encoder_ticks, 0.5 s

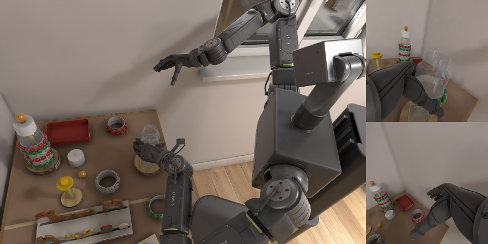R joints -19 133 25 134 -126 38 -30, 500 -170 341, 39 59 -71, 83 -56 0, 81, tips 13 -10 103, 18 89 104, 3 90 105, -11 90 102, -24 88 86. L joints 49 44 -75 127 2 -55 126, 485 4 151, 27 -77 -58, -96 -25 -11, 81, tips 13 11 103, 17 -89 104, 3 -90 105, -10 -91 102, -23 -85 87. Torso joints 676. Base. Camera 321 537 915, 7 -66 -74, -96 -26 14
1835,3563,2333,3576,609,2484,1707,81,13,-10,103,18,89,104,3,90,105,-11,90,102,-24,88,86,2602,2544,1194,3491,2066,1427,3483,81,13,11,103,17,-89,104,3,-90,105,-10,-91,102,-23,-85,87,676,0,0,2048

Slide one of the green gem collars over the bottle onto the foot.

1834,3563,2333,3575,609,2484,1707,81,13,-10,103,18,89,104,3,90,105,-11,90,102,-24,88,86,2485,2512,1177,3362,1899,1540,3543,73,12,3,105,17,-86,105,4,-88,104,-10,-90,102,-23,-85,87,676,0,0,2048
